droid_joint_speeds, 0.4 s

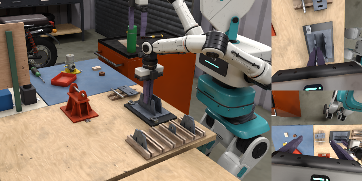R joints -11 138 36 85 -42 107 -157, 377 -341 1178, 0 0 -100, 0 100 0, 128. L joints 121 -4 -117 77 -52 73 -13, 442 -64 922, 0 0 -100, -99 -16 0, 6. Torso joints 281. Camera 1067 1069 1583, -40 -81 -43, -90 43 4

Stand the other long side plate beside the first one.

[0.00, 0.00, 0.00, 0.00, 0.00, 0.00, 0.00, 0.00, -0.01, 0.00, -0.01, -0.01, -0.01, -0.01, 0.00, 0.86, 0.000]
